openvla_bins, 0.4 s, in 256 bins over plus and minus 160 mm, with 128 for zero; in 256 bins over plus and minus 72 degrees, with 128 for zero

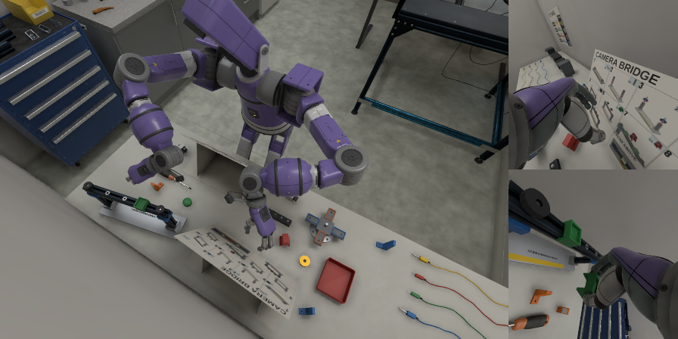R -423 16 960, -36 -5 93, -83 48 -29, 35, tips 15 23 124, 24 73 125, 7 73 125, -10 43 55. L 2 232 842, -25 67 69, -67 -64 38, 54, tips 15 -12 124, 24 -81 125, 6 -81 125, -10 -40 66. Base. Camera 1063, 1 -52 -85

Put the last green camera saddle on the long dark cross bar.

58 154 109 128 105 90 54 128 127 129 128 129 129 128 128 129 128 128 128 128 128 128 128 128 128 142 128 128 128 128 128 128 128 128 128 128 128 128 128 128 128
